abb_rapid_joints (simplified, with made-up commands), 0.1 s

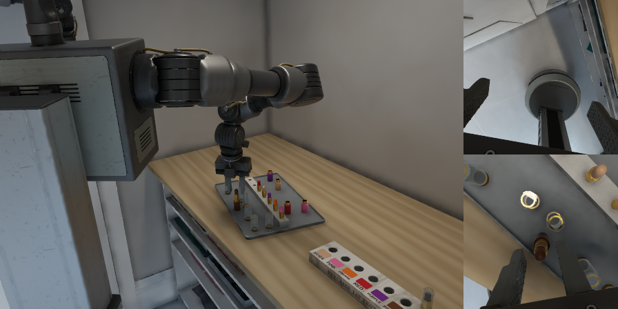R joints 76 50 -107 119 -66 -31 165, 423 -325 84, 17 -3 -98, -18 -98 0, 34. L joints 130 21 -130 85 -71 39 147, 578 257 435, 0 0 -100, 0 -100 0, 110. Torso joints 878. Camera -713 -467 675, 92 12 -38, 11 -99 -5
T_ROB_R: MoveAbsJ [75.8,50.3,-107.3,119.0,-66.2,-31.1,165.1], v10, fine, tool0;
T_ROB_R: g_MoveTo 34.3;
T_ROB_L: MoveAbsJ [130.4,21.5,-129.5,85.0,-71.3,38.8,146.8], v10, fine, tool0;
T_ROB_L: g_MoveTo 110.0;
Set_torso [878.3];

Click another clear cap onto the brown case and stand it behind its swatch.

T_ROB_R: MoveAbsJ [79.4,54.1,-106.3,125.5,-69.9,-29.0,164.3], v300, fine, tool0;
T_ROB_L: MoveAbsJ [130.4,21.4,-129.5,85.1,-71.4,38.8,147.0], v10, fine, tool0;
